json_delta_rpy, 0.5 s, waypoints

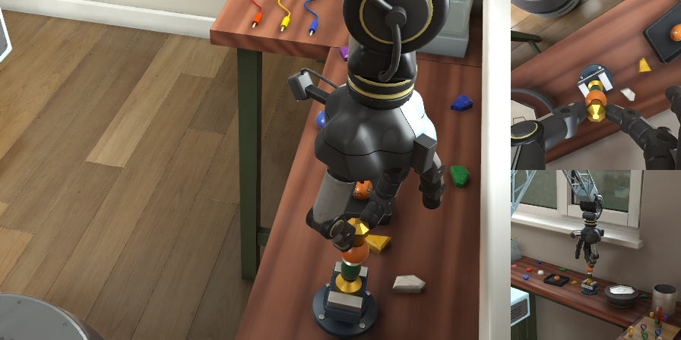R 700 0 161, 0 0 -100, 56 83 0, 20, tips 0 -23 176, 30 94 176, 0 20 178, -30 95 176. Camera 695 -502 688, -16 72 -68, 98 22 0

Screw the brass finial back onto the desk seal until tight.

{"arm": {"position": {"x": 0.0, "y": 0.1, "z": 0.0}, "rotation": {"roll": 0.0, "pitch": 0.0, "yaw": 26.2}, "grip": 0.16, "thumb": {"thumb_x": 0.0, "thumb_y": -4.0, "thumb_z": 0.4}, "index": {"index_x": 0.0, "index_y": -0.2, "index_z": 0.1}, "middle": {"middle_x": 0.0, "middle_y": 4.0, "middle_z": 0.3}, "ring": {"ring_x": 0.0, "ring_y": 0.9, "ring_z": -0.2}}}
